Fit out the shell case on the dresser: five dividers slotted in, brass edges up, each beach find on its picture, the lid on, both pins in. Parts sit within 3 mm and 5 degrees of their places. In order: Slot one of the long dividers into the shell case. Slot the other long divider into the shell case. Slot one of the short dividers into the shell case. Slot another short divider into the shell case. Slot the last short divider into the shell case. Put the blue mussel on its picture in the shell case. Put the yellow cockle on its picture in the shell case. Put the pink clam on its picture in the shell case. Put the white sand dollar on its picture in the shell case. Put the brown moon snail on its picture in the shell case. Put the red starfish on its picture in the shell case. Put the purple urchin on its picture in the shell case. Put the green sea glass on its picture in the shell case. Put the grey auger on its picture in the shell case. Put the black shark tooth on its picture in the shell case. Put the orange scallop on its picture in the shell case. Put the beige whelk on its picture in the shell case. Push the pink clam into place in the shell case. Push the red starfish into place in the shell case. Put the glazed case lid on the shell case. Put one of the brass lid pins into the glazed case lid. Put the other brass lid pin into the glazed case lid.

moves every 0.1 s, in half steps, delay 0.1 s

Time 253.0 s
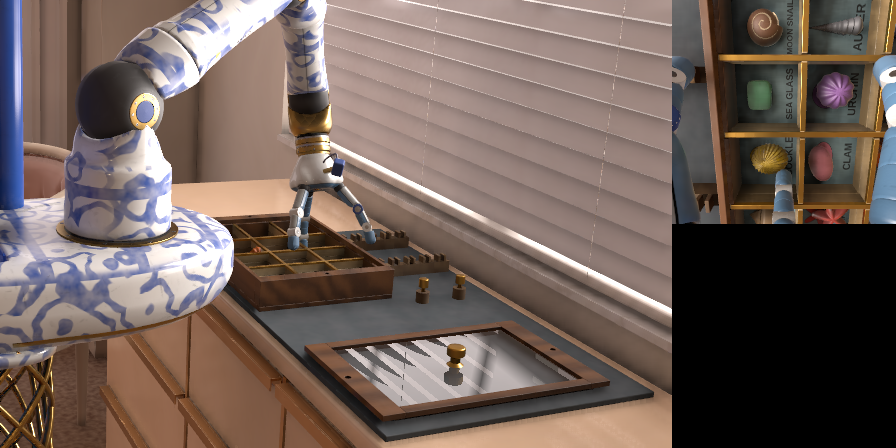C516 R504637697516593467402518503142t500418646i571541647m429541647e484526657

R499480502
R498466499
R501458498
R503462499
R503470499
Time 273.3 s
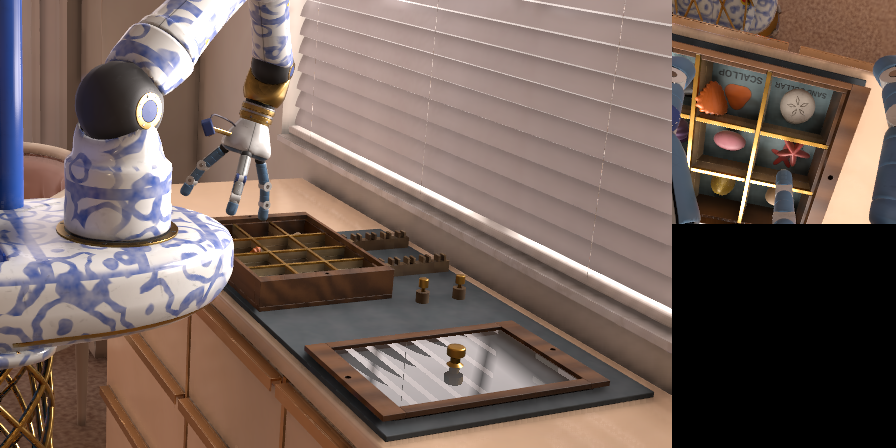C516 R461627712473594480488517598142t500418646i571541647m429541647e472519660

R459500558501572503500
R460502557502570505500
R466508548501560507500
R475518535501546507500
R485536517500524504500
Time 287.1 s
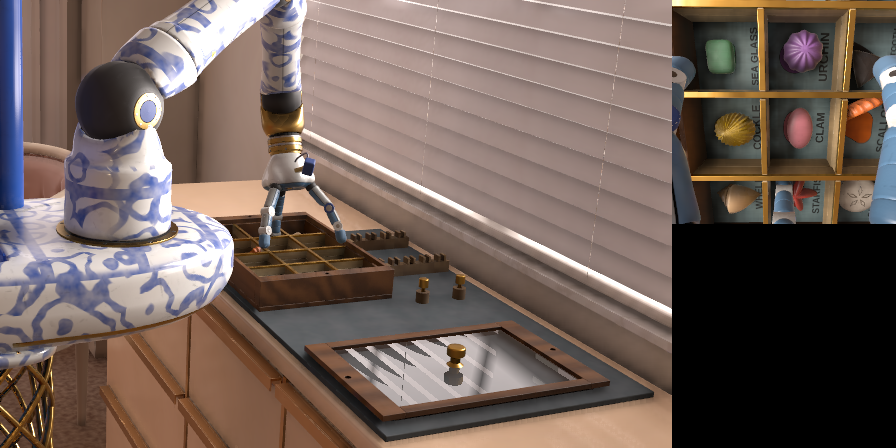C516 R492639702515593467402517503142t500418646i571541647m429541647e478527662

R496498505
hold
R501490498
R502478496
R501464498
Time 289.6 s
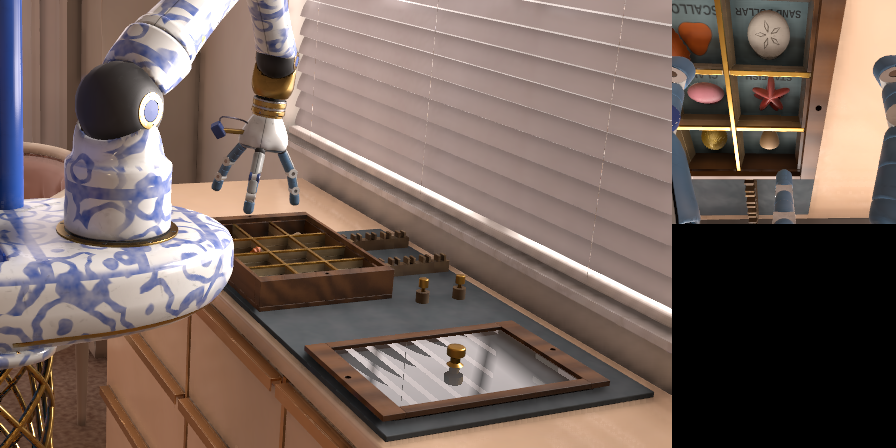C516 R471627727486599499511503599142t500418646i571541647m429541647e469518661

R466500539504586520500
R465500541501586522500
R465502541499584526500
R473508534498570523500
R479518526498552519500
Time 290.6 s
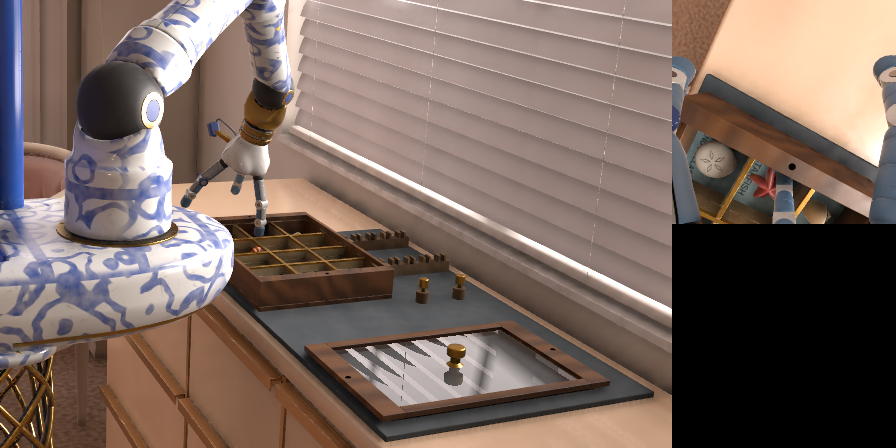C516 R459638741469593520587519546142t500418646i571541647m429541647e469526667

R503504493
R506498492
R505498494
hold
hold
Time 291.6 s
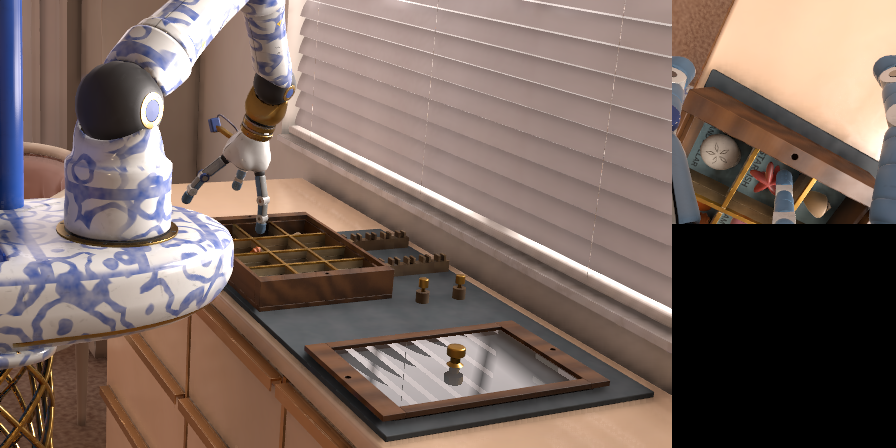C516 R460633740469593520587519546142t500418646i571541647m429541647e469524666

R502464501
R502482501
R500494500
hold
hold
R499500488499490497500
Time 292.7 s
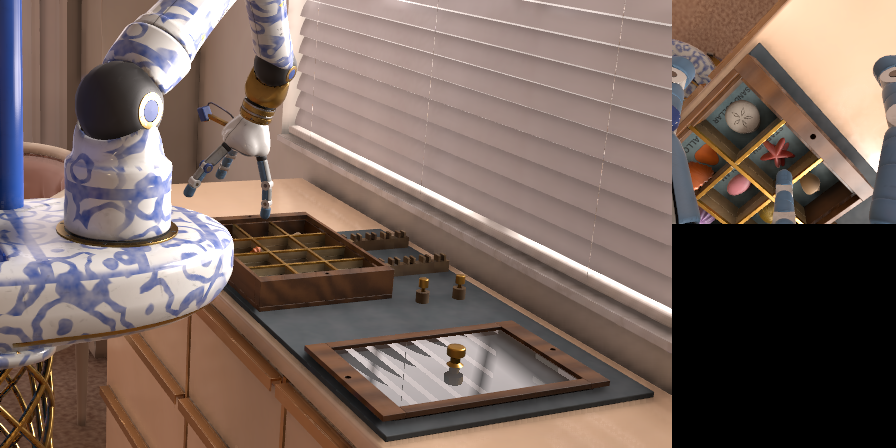C516 R459627728468594508565516574142t500418646i571541647m429541647e469518661

R494500424496428503500
R494500427497430507500
R496508438497440507500
R495520454497456507500
R497538474498476504500
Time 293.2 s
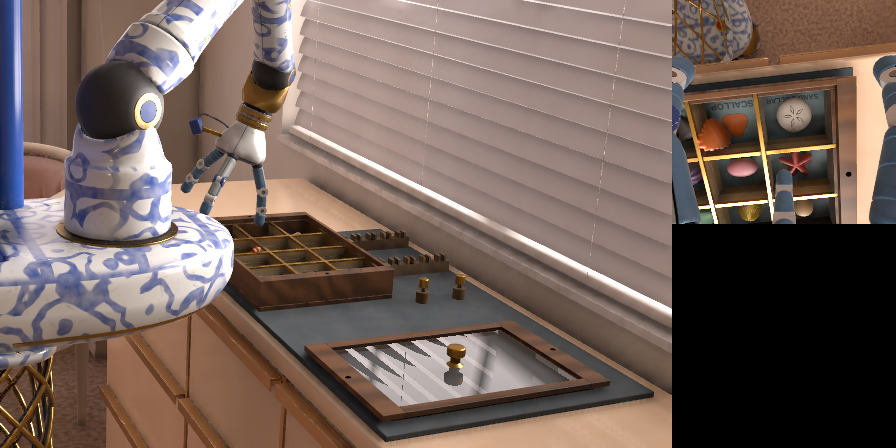C516 R458628709466593487510518598142t500418646i571541647m429541647e474516656

R498550490
R498544499
R500532500
R505516504500500500500
R507504510
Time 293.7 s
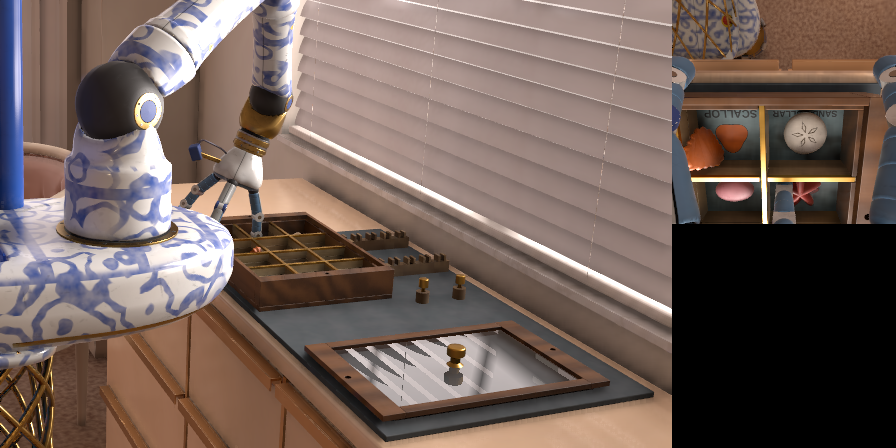C516 R457639707466593484503518598142t500418646i571541647m429541647e476522660

hold
R500498500
R501490498
R499478497
R498464499
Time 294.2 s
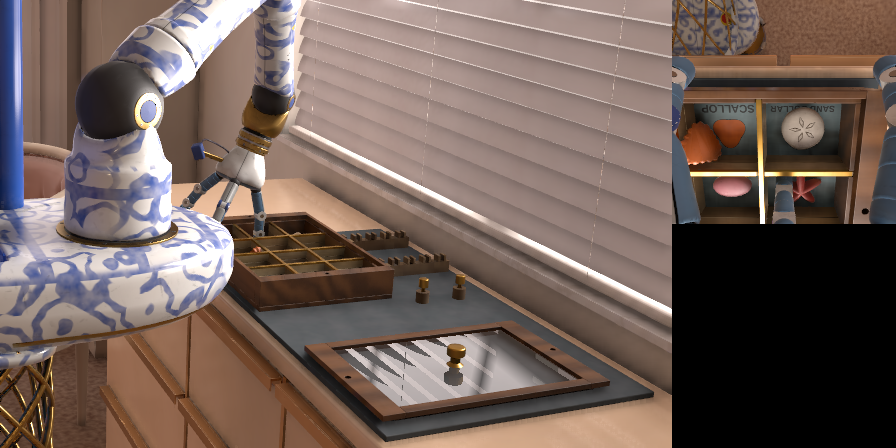C516 R458637708466593484503518598142t500418646i571541647m429541647e476523660

R502452501
R504456502
R502466501
R499480502
hold
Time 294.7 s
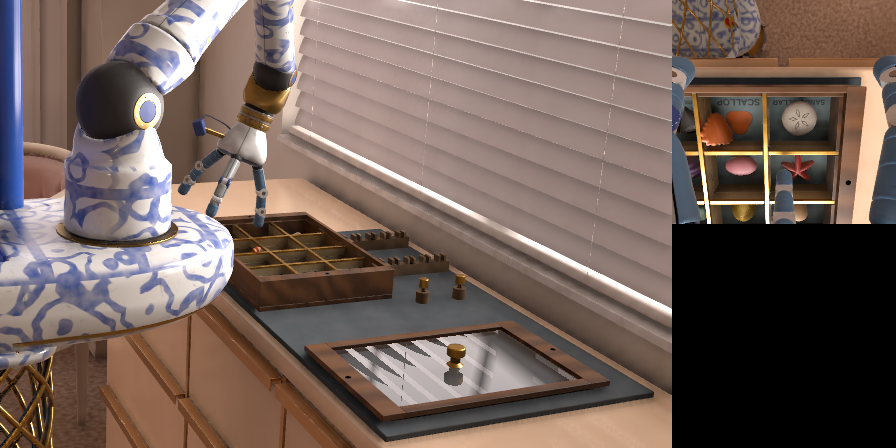C516 R458627708466593484503518598142t500418646i571541647m429541647e475517657

hold
hold
R509500495501488498500
R519500491504474497500
R530500488504458497500
R539500483504442495500
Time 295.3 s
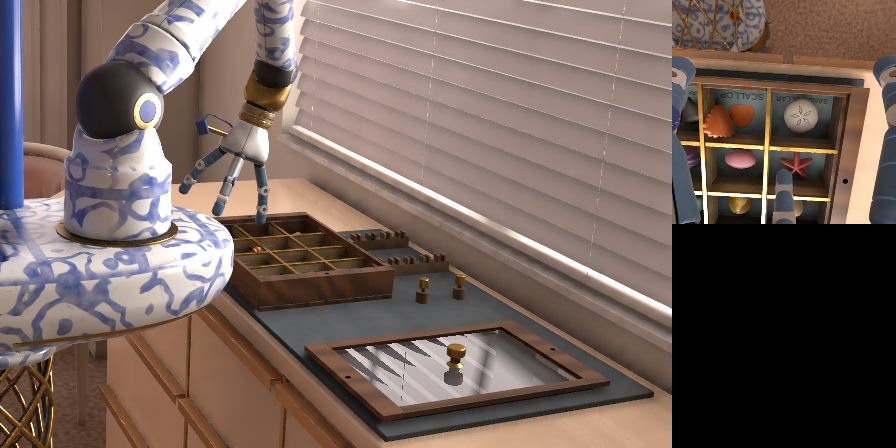C516 R460627707469593482494517598142t500418646i571541647m429541647e475516656

R545500479503434495500
R548500478500430496500
R550500479496428498500
R547500480496432500500
R540510481493442501500
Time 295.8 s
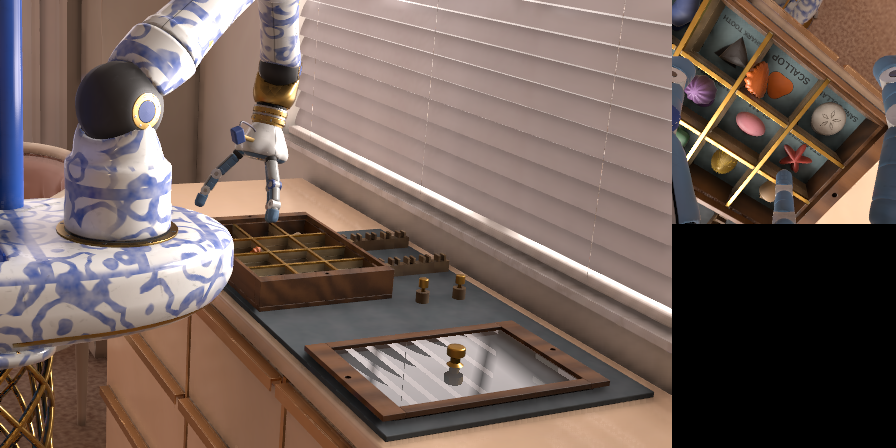C516 R473627702486594470438516577142t500418646i571541647m429541647e477518656

R529522485493456501500
R517538492496476500500
R504548497
R500544500
R497532501501500498500
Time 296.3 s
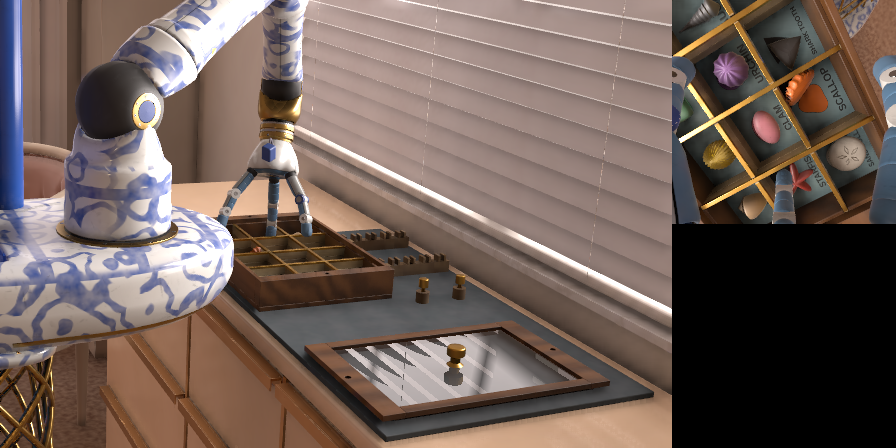C516 R480635698496593463416517552142t500418646i571541647m429541647e479524660

R496516500
R491504500
R491498500
R491498500
hold
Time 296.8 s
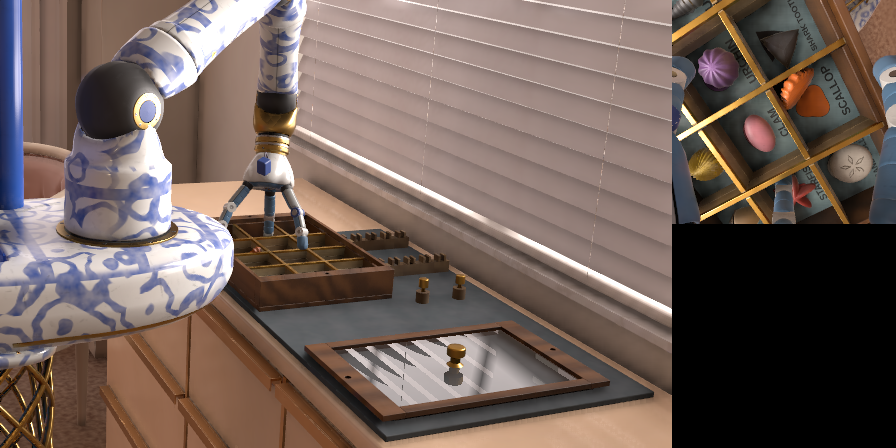C516 R479639699497593463417518552142t500418646i571541647m429541647e479526661

R497498501
R502490501
R502480501
R500464500
R500452500
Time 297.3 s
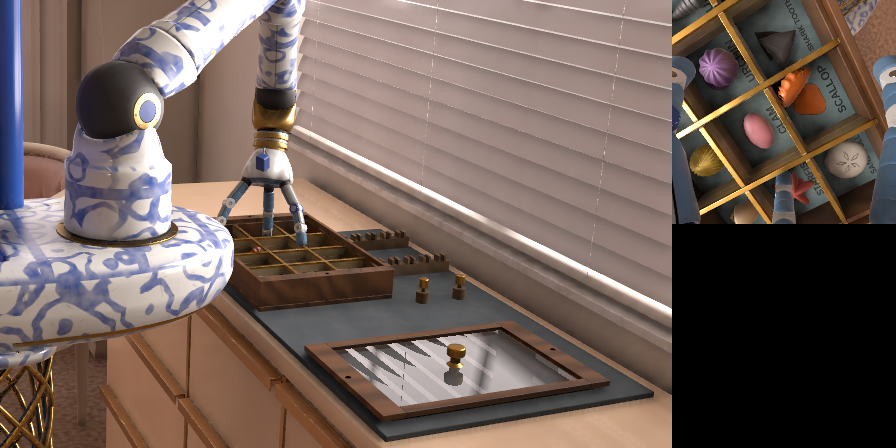C516 R478637699497593463417518552142t500418646i571541647m429541647e478525661

R500456500
R500466500
R498480499
hold
hold
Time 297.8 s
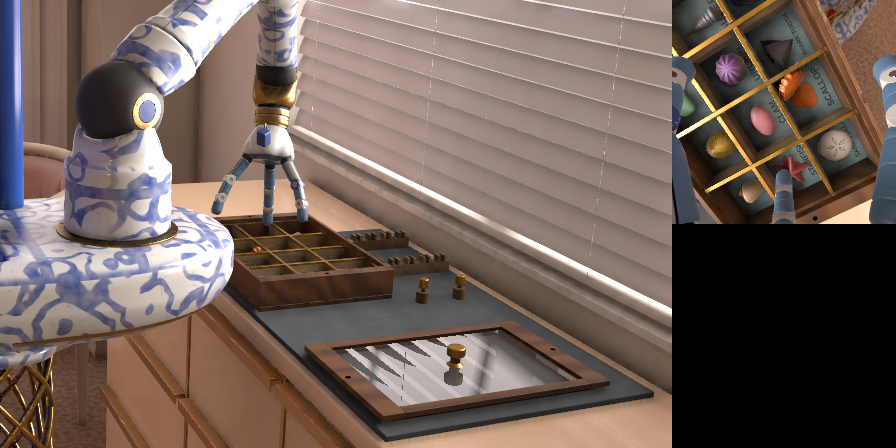C516 R478627699497593463417518552142t500418646i571541647m429541647e477519657

hold
R498500508504512497500
R493500519507526494500
R487500532511544492500
R482500543514562489500
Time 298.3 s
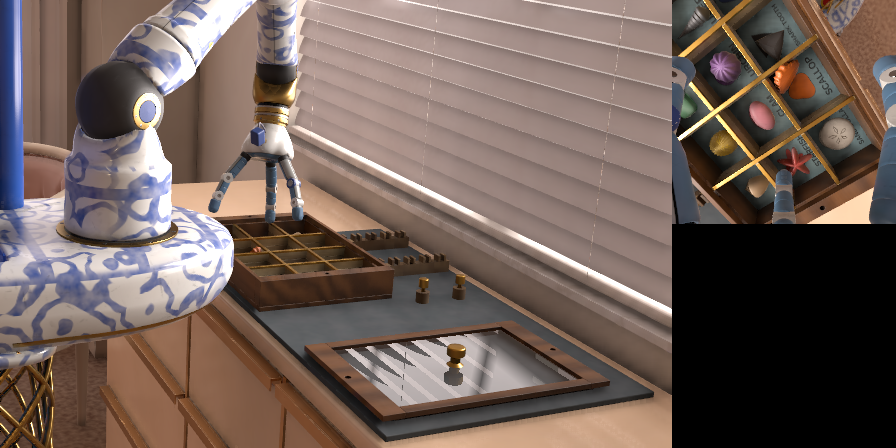C516 R477627702495594467425518564142t500418646i571541647m429541647e476519658

R481498551516574490500
R479498554514578493500
R476498555513582495500
R476500555512582499500
R478500556510584502500
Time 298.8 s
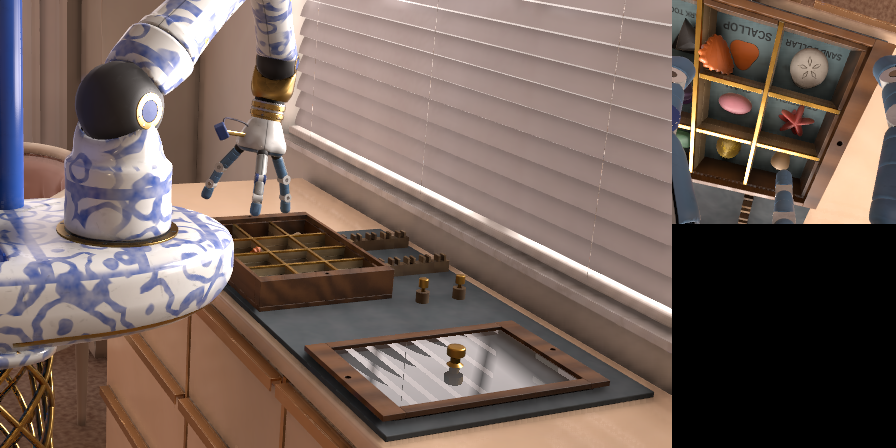C516 R470627717485598486488512599142t500418646i571541647m429541647e472518660

R478500556510582507500
R478498556509582509500
R476498555506582511500
R476500555503582517500
R477504553504578520500
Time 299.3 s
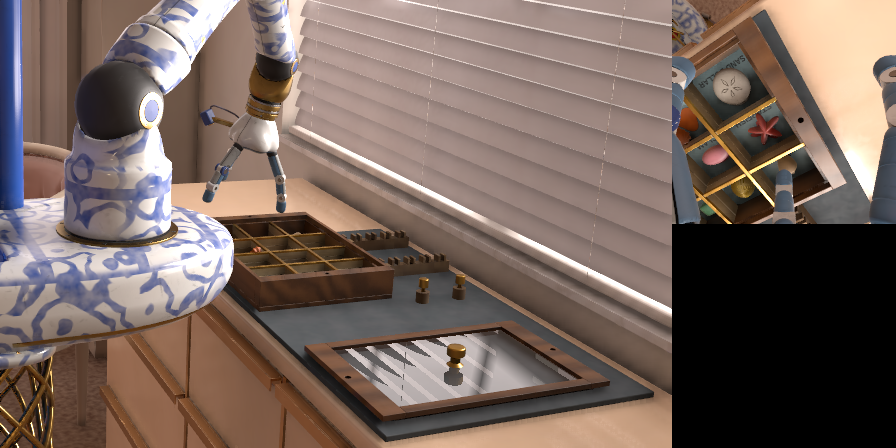C516 R464627733475597507561510579142t500418646i571541647m429541647e469519662

R484512543502562519500
R488522530500544513500
R493538514501524507500
R496548505
R500544500502500501500
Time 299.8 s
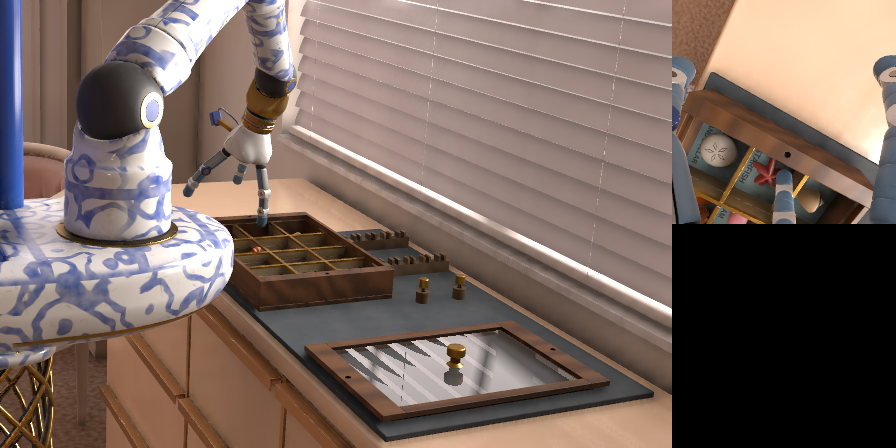C516 R460633742469593520587519546142t500418646i571541647m429541647e469524666

R501530498
R499514493
R498504490
R500500491
R500500491
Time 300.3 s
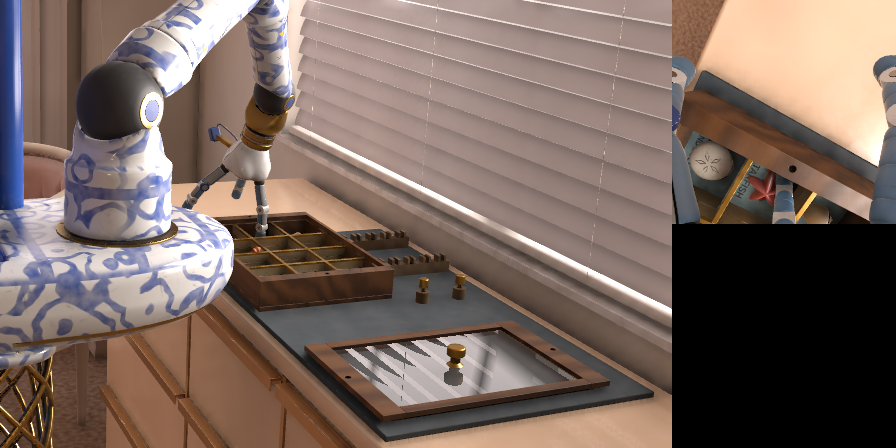C516 R460639740469593520587519546142t500418646i571541647m429541647e470528667

hold
R501496498
R500490500
R499480502
R500464500
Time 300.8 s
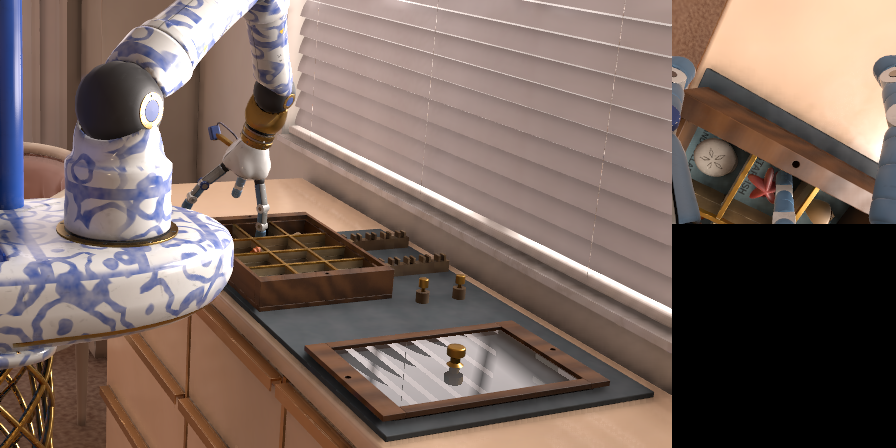C516 R460637740469593520587519546142t500418646i571541647m429541647e470526666

R501452498
R501454498
R500466500
R500482500
hold
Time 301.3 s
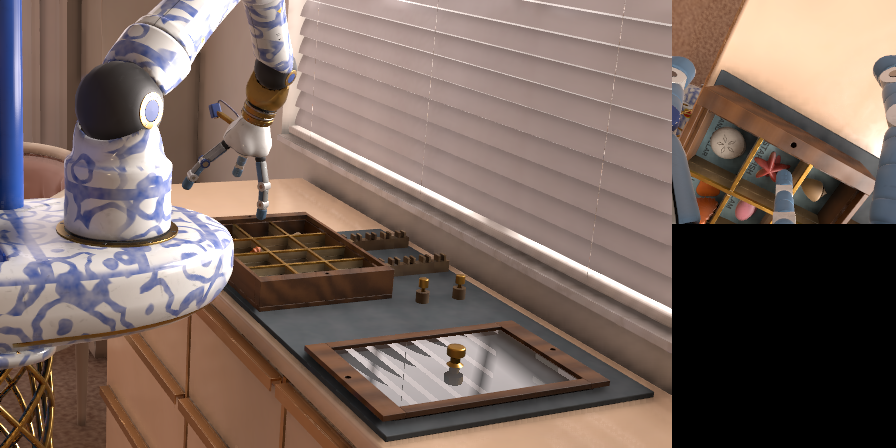C516 R460627740469593520587519546142t500418646i571541647m429541647e469520663

R500498500
hold
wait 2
R505500494500488496500
R510500483502472490500
R515498472504450482500
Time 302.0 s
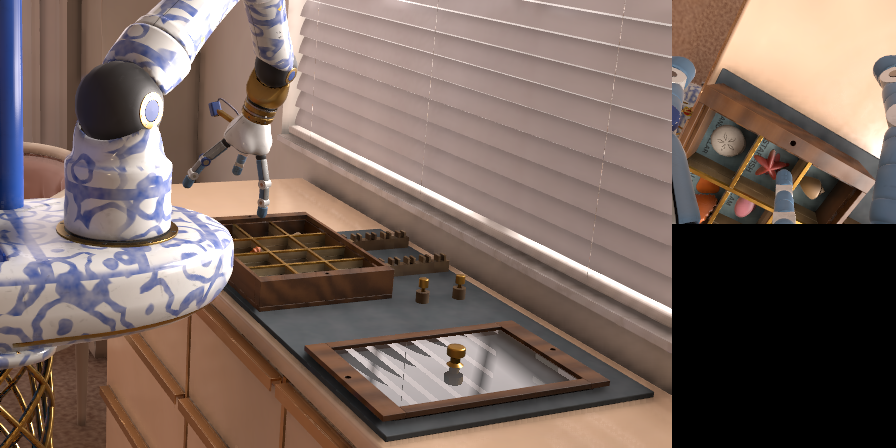C516 R460627739469593519585518549142t500418646i571541647m429541647e468520663

R520498463504432478500
R523500456502422477500
R526500453500416476500
R526498453497412479500
R525498452493412481500
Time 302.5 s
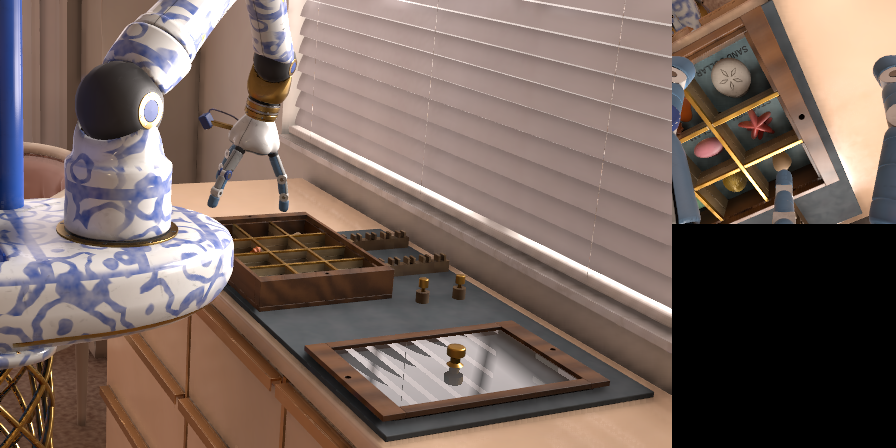C516 R466627728480598507541502591142t500418646i571541647m429541647e469517660

R526500453492412485500
R526500453490412489500
R526500453486412491500
R526500453484412492500
R525500452481414498500
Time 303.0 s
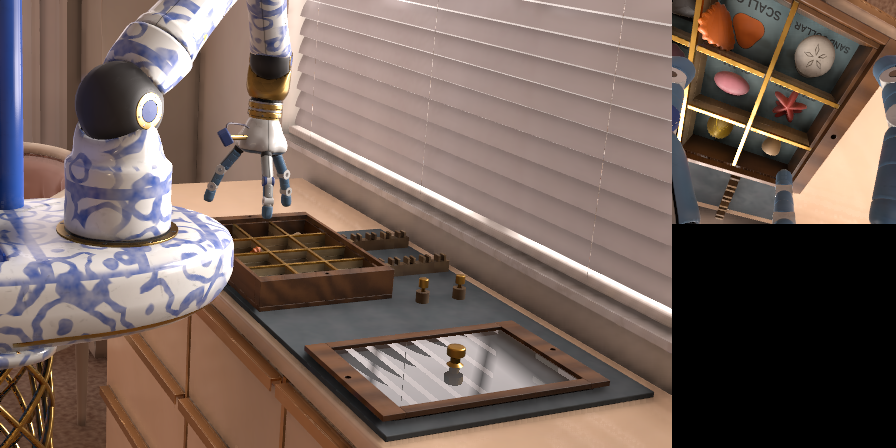C516 R474627715495599489459508591142t500418646i571541647m429541647e471515657

R525500452478414501500
R526500455477414502500
R526502455475416506500
R520508461477430507500
R516518470480448504500
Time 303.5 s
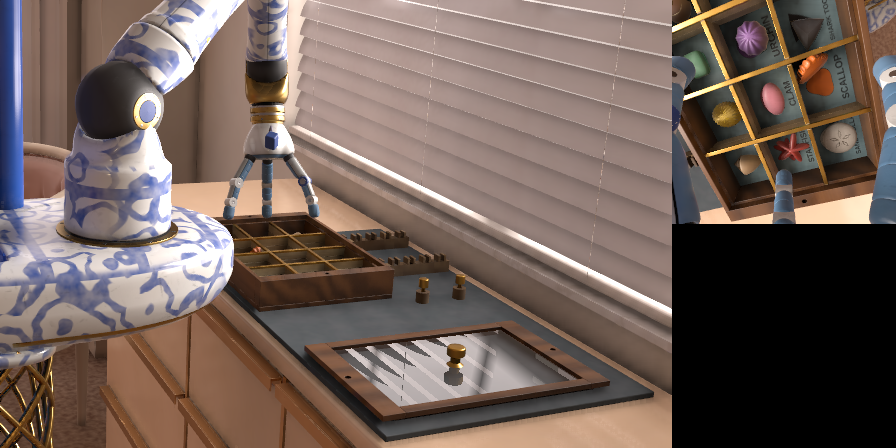C516 R482627702510596473406518529142t500418646i571541647m429541647e474516656

R506538483488472503500
R501552494496492500500
R500546500
R500530500
R502516501
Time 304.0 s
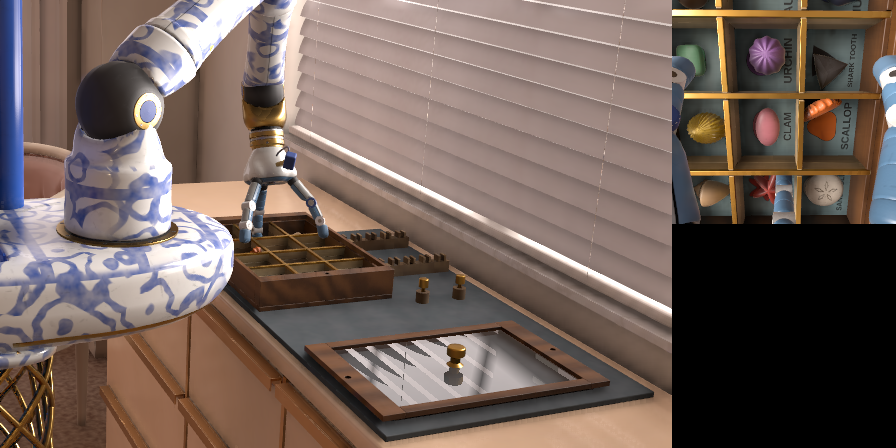C516 R484637698515593467402517503142t500418646i571541647m429541647e476522660

R502506505
R503500508
R504498506
hold
R502498501
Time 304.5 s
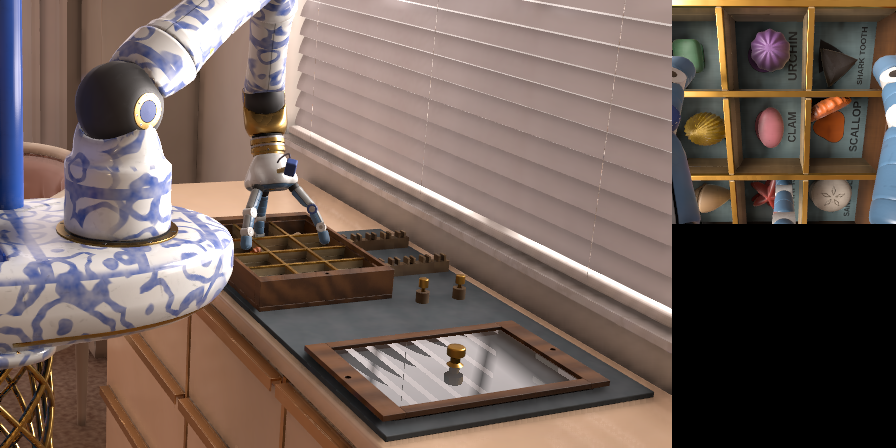C516 R485639699515593467402518504142t500418646i571541647m429541647e477524661

R500490500e508496493
R499480497e505490489
R501464498
R500452500
R502454501
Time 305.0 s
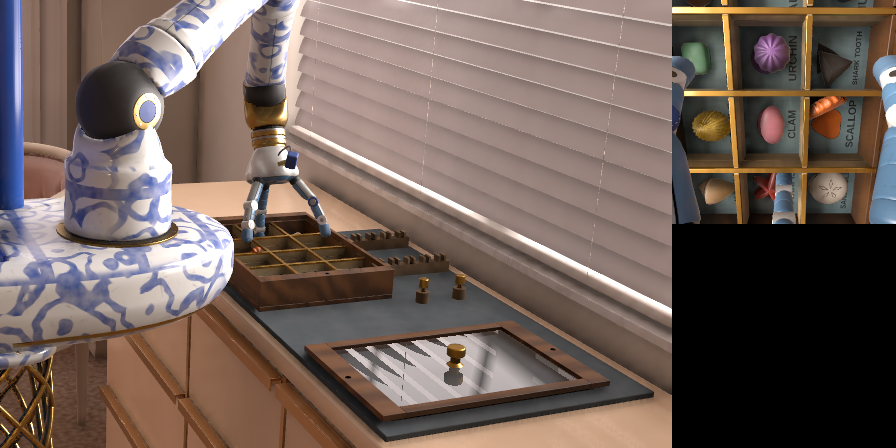C516 R485635699516593467402518503142t500418646i571541647m429541647e477522659

R502466501
R502482501
R500494500
hold
hold
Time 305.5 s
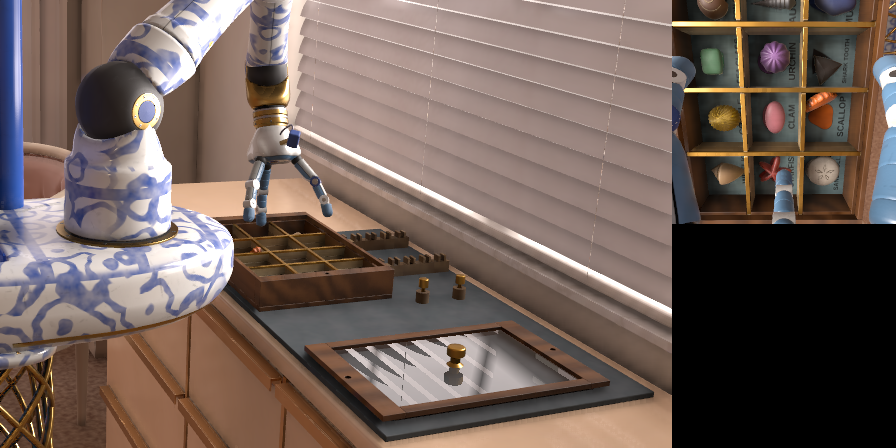C516 R485627699515593467402518504142t500418646i571541647m429541647e476518656

hold
R496500514505500503500
R491500529511500505500
R485502542516500508500
R483502551520500509500
R480502557522500510500
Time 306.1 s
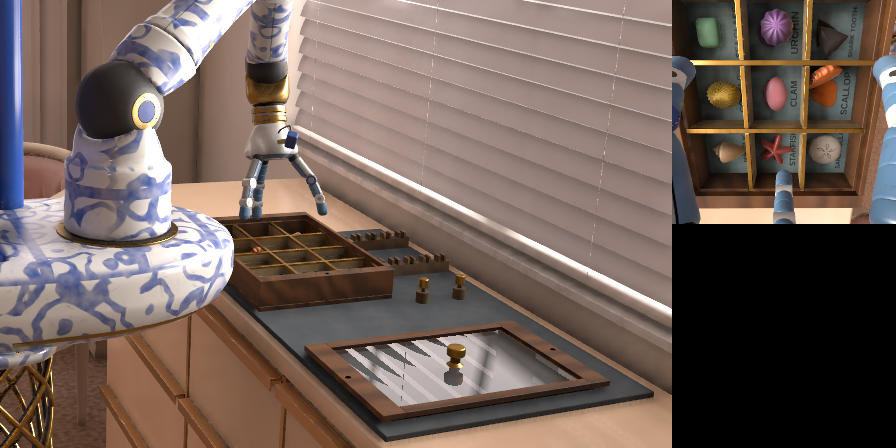C516 R482627706511596476401513505142t500418646i571541647m429541647e477518656

R478502561524500511500
R479502559524500511500
R481502555524500511500
R486502544518500508500
R489502532513500506500
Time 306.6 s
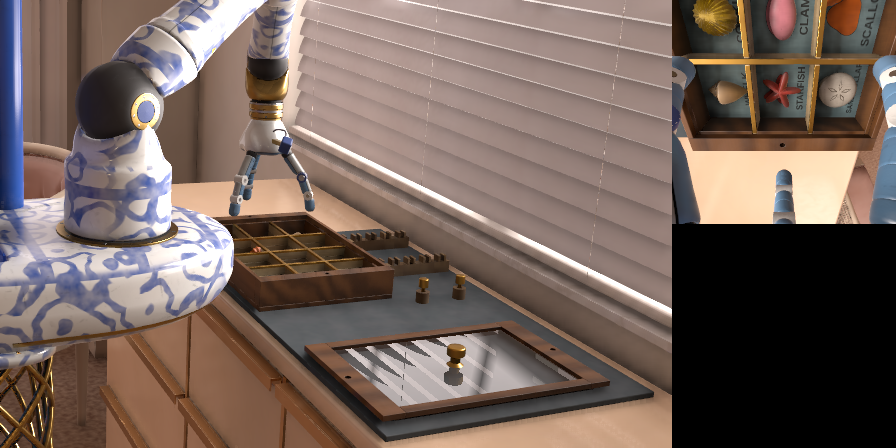C516 R477628722502600495400502506142t500418646i571541647m429541647e479521657

R492500516507500503500
hold
hold
hold
R506500483498500499500
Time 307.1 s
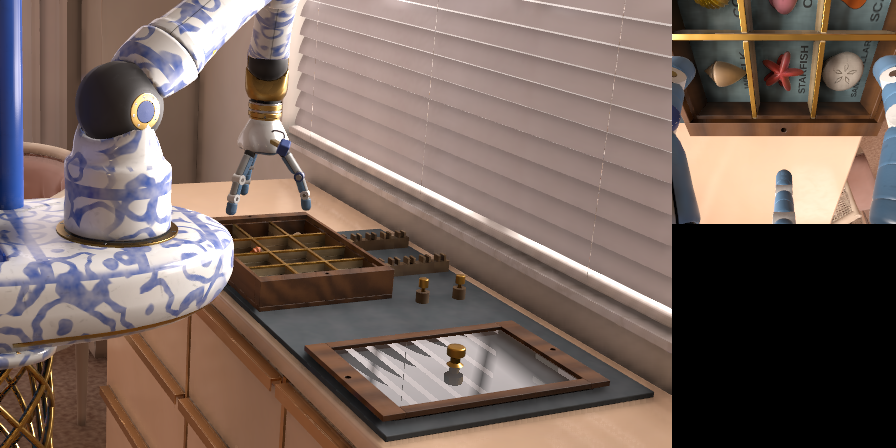C516 R475628726500600500400500506142t500418646i571541647m429541647e479522657

R509498462495500497500
R515496439489500495500
R520498419484500492500
R521498408482500492500
R523496403480500491500
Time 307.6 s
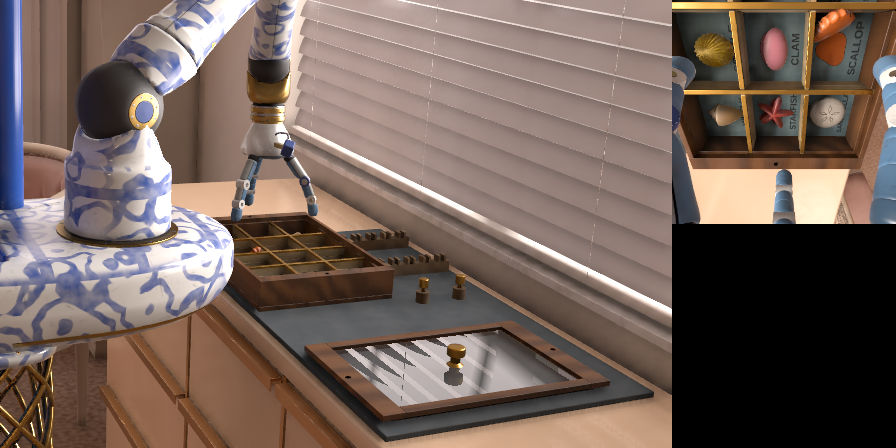C516 R479628710504599491400505506142t500418646i571541647m429541647e479516653

R524496401480500491500
R524496401479500492500
R524496401479500492500
R523498405480500491500
R520500419484500492500
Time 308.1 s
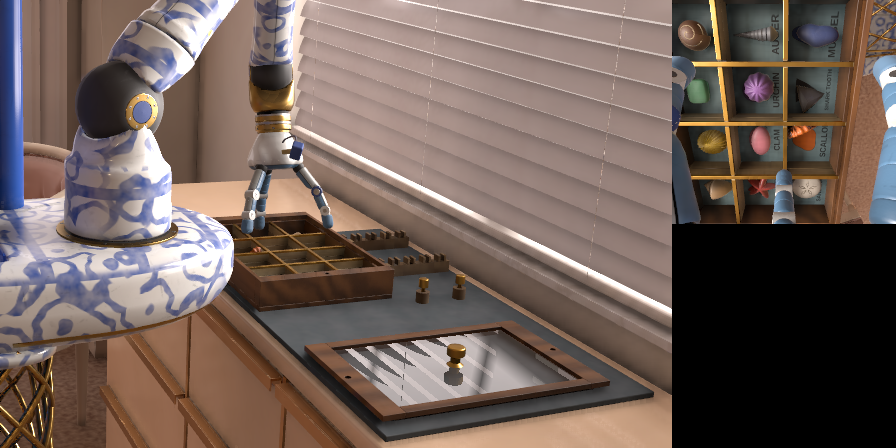C516 R486627683512596474401514505142t500418646i571541647m429541647e478508645

R515504441487500494500
R508514468
R500520491
R491514505
R486504511
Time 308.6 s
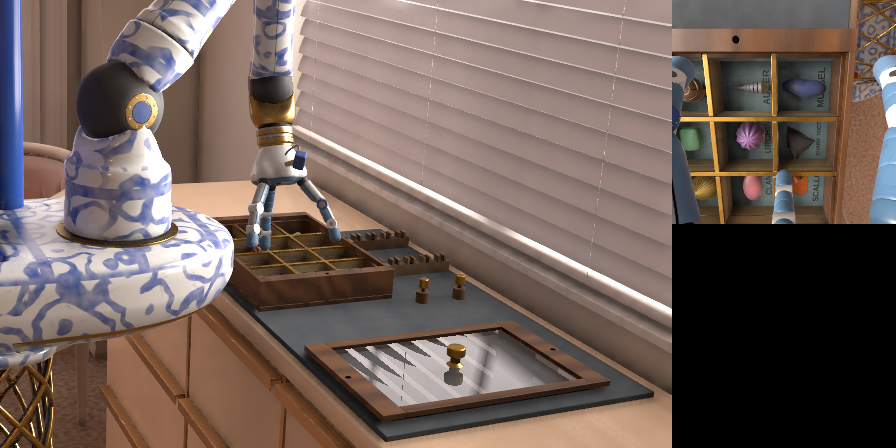C516 R489630672516593468402518504142t500418646i571541647m429541647e477507643

R482500514
R480500515
R479500517
R480500515
R482500514
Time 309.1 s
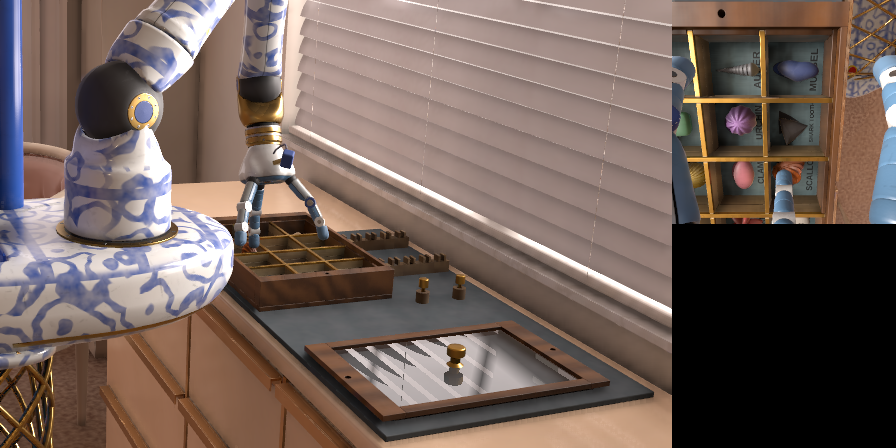C516 R484630676516593467402518504142t500418646i571541647m429541647e476508646

R483500512
R489498508
hold
R503494499
R503488499
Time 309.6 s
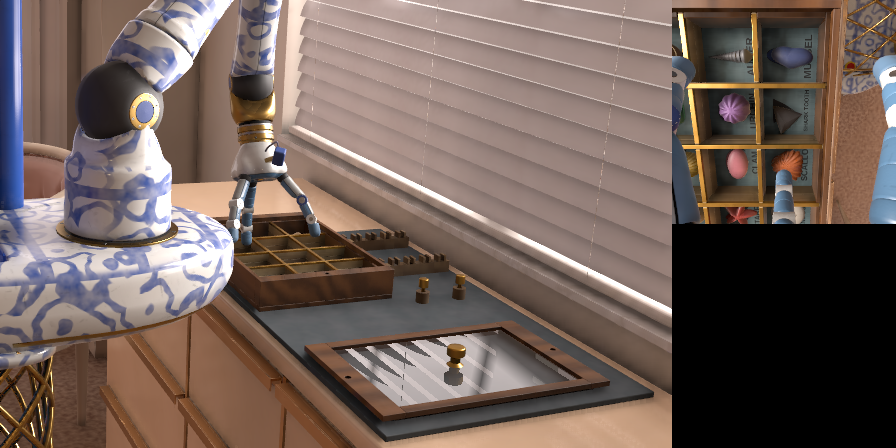C516 R481630679516593467402518504142t500418646i571541647m429541647e474509648

R500484500
R500482500
R500488500
hold
hold
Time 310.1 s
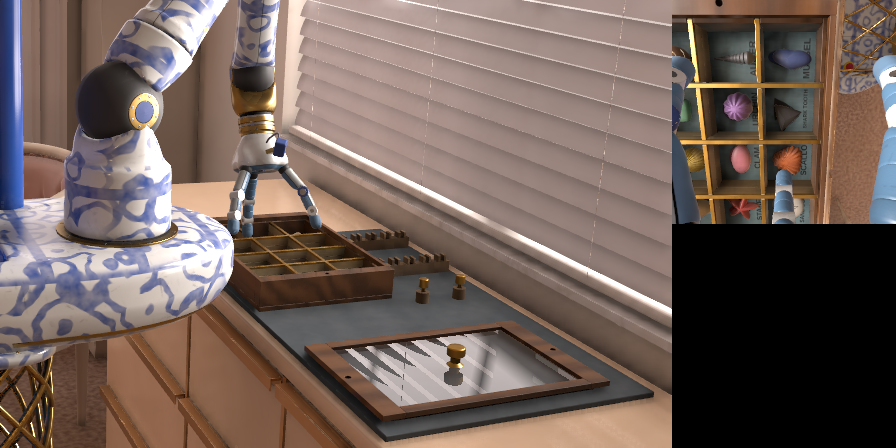C516 R481627679516593468402518504142t500418646i571541647m429541647e474507646

R495500506503512499500
R489500515509528495500
R483500523516550494500
R478498529523568493500
R474498536525578494500
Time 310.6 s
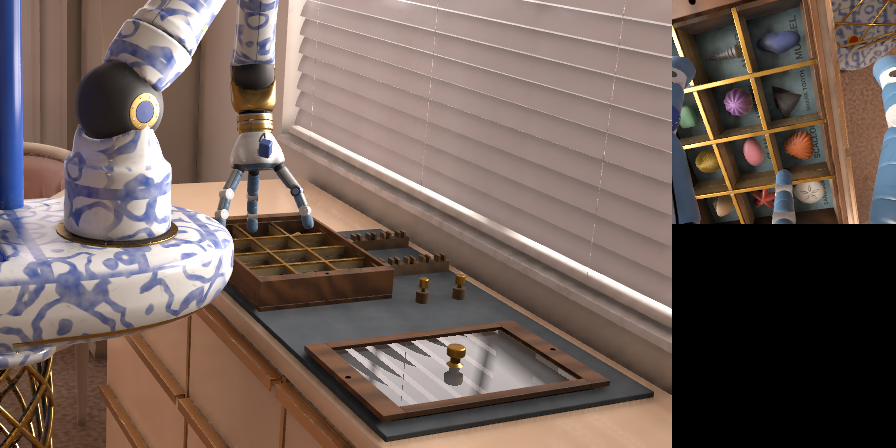C516 R478627683510595472407520533142t500418646i571541647m429541647e473506647

R471500539523582498500
R471500539520586500500
R471498539519588502500
R473498538515586505500
R473500538514586509500
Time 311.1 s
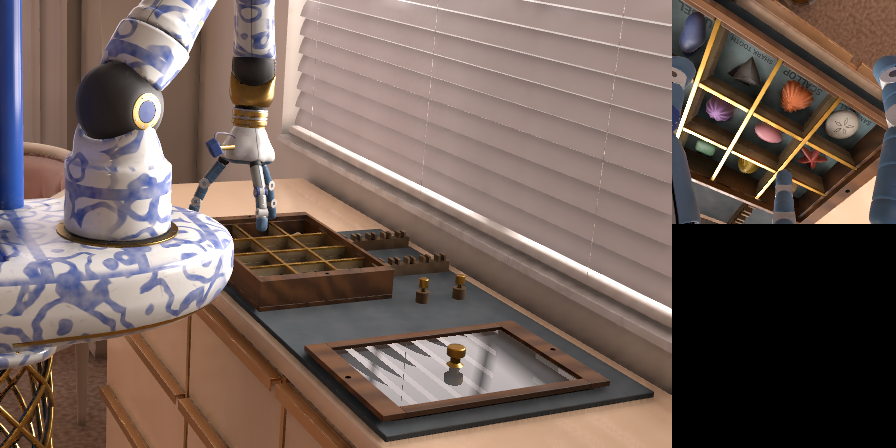C516 R469627694496599488461509592142t500418646i571541647m429541647e469504647

R473500538512586512500
R471500537509586513500
R471500537506586516500
R471500539504586520500
R473500538502584523500
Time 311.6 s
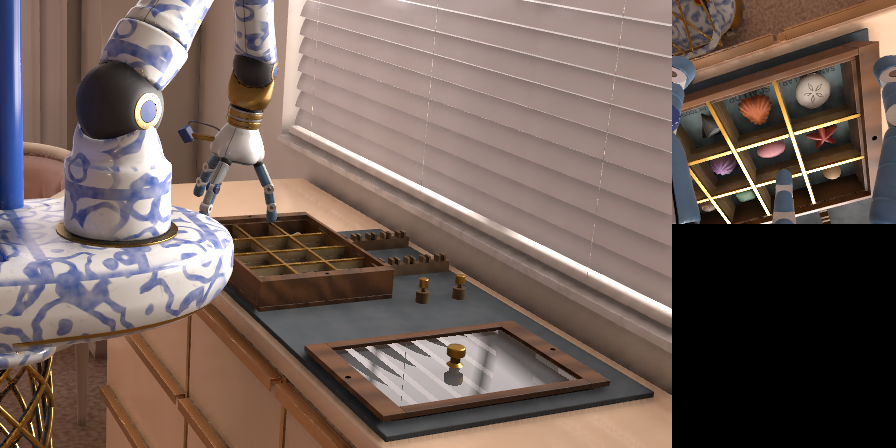C516 R461627705481598506541503591142t500418646i571541647m429541647e467504648

R471502537499582526500
R474508532497570525500
R480516524497556521500
R490534513499532513500
R496550503
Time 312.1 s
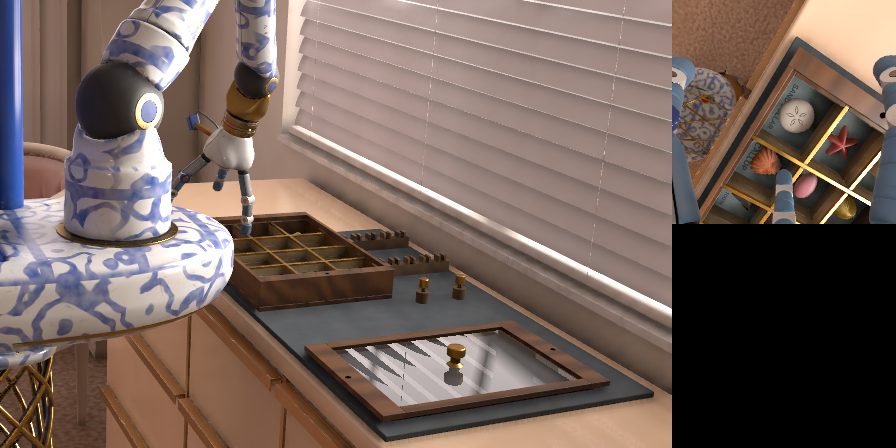C516 R454630714470593519586518547142t500418646i571541647m429541647e468507651

R500546500
R499532497
R496514494
R495504491
R496500494
